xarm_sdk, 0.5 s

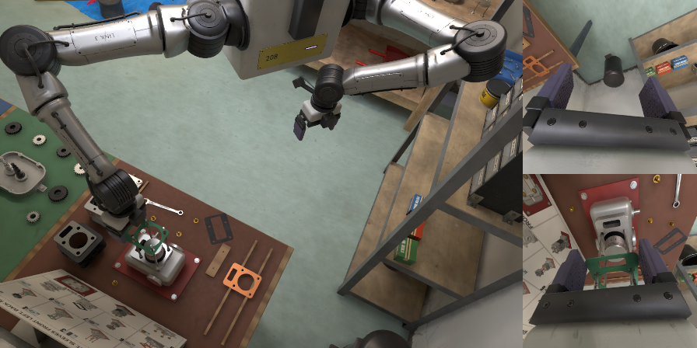R 287 -543 216, 1 0 -100, -60 80 -1, 74. L 250 12 319, 0 0 -100, 0 100 0, 94. Base. Camera 774 -526 1164, -44 33 -84, 44 89 12
right.set_servo_cartesian([286.5, -543.2, 216.5, -179.5, 0.4, -143.0])
right.set_gripper_position(666)
left.set_servo_cartesian([250.0, 12.2, 319.1, -180.0, 0.0, 180.0])
left.set_gripper_position(850)
base.move(0.0, 0.0, 0.0)

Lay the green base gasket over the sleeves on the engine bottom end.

right.set_servo_cartesian([286.3, -542.3, 133.3, -179.5, 0.4, -143.0])
right.set_gripper_position(642)
left.set_servo_cartesian([250.0, 12.6, 319.1, -180.0, 0.0, 180.0])
base.move(-0.1, -0.1, 0.0)
